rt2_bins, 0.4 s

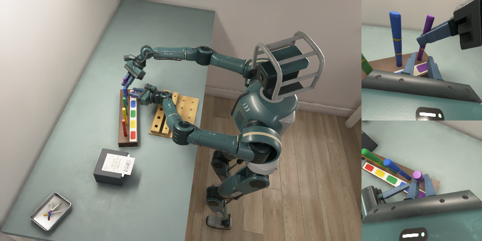R 730 -96 120, 42 57 -71, 81 -59 0, 15. L 683 -86 90, 92 -26 -29, -27 -96 0, 30. Base. Camera 296 888 1219, 7 -60 -80, -98 -21 7

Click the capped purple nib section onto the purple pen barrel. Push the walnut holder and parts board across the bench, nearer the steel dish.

0 128 128 124 128 128 128 255 128 128 128 128 128 128 185 128 128 128
